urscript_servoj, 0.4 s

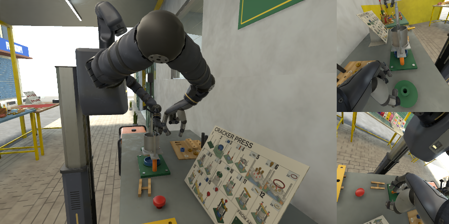R joints 113 65 -124 122 -50 79 78, 313 -243 271, 0 1 -100, -84 54 0, 32, tips 15 23 125, 24 70 125, 7 70 126, -10 40 66, -21 39 59. L joints 65 79 -109 113 123 -40 -58, 278 255 94, -39 -16 -91, -37 93 0, 22, tips 16 -20 109, 17 -70 106, 7 -44 71, -9 -40 63, -21 -39 57. Torso joints 849. Base. Camera 162 -871 466, 20 97 -17, 98 -20 1
servoj([1.9747, 1.1303, -2.1649, 2.1252, -0.8812, 1.3799, 1.3527]) # right
rq_move(170) # right
set_thumb([0.015, 0.023, 0.125]) # right
set_index([0.024, 0.070, 0.125]) # right
set_middle([0.007, 0.070, 0.126]) # right
set_ring([-0.010, 0.040, 0.066]) # right
set_little([-0.021, 0.039, 0.059]) # right
servoj([1.1258, 1.3706, -1.9006, 1.9781, 2.1455, -0.6946, -1.0156]) # left
rq_move(197) # left
set_thumb([0.016, -0.020, 0.109]) # left
set_index([0.017, -0.070, 0.106]) # left
set_middle([0.007, -0.044, 0.071]) # left
set_ring([-0.009, -0.040, 0.063]) # left
set_little([-0.021, -0.039, 0.057]) # left
set_torso([0.849])
set_base([0.000, 0.000, 0.0000])

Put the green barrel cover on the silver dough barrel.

servoj([1.9062, 1.2049, -2.1448, 2.0889, -0.9397, 1.3880, 1.3424]) # right
set_ring([-0.010, 0.040, 0.065]) # right
set_little([-0.021, 0.038, 0.059]) # right
servoj([0.9433, 1.3367, -1.9180, 1.9007, 2.2929, -0.5480, -1.1925]) # left
rq_move(184) # left
set_thumb([0.017, -0.017, 0.106]) # left
set_index([0.016, -0.075, 0.107]) # left
set_middle([0.006, -0.044, 0.074]) # left
set_ring([-0.010, -0.040, 0.066]) # left
set_little([-0.021, -0.039, 0.059]) # left
set_base([0.000, 0.000, -0.0001])
